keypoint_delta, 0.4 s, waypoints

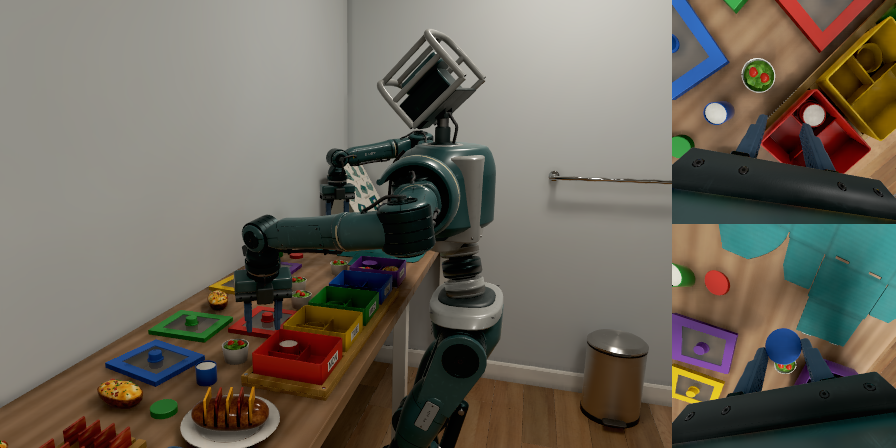R 2 405 1818, 0 100 -1, 97 1 25, 47. L -153 455 1060, -6 97 22, 97 1 23, 46. Base. Camera 553, 0 23 97, 100 1 0

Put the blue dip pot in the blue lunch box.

R500500500509500502491500498 L395534479514506446514507449 B500500500
